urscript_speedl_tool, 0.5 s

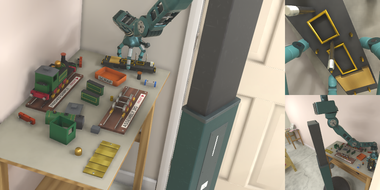R 56 978 1899, 0 100 0, -90 0 -43, 99, tips 0 -54 152, 53 30 152, -50 29 153. Base. Camera 1013, 7 52 85, 99 -12 0

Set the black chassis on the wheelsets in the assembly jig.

speedl(in_tool([0.021, 0.059, -0.066, -0.22, 0.27, -0.24]), a=5)
rq_move(110)
set_thumb([0.000, 0.000, 0.000])
set_index([0.000, 0.000, 0.000])
set_middle([0.000, 0.000, 0.000])
set_base([0.000, 0.000, 0.000])
